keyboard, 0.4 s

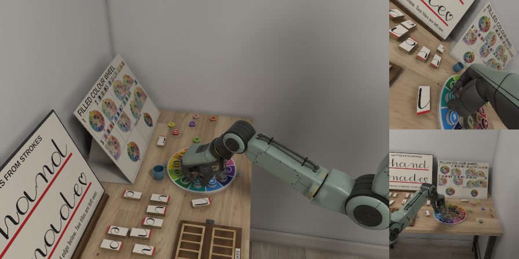R 26 782 801, 7 99 15, -90 0 44, 8, tips 18 37 148, 22 75 149, 8 54 76, -14 51 67. Base. Camera 815, 1 59 81, 100 -2 0

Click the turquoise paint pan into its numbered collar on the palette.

> r1 x8 thumb -1 0 0 index 0 -1 -1
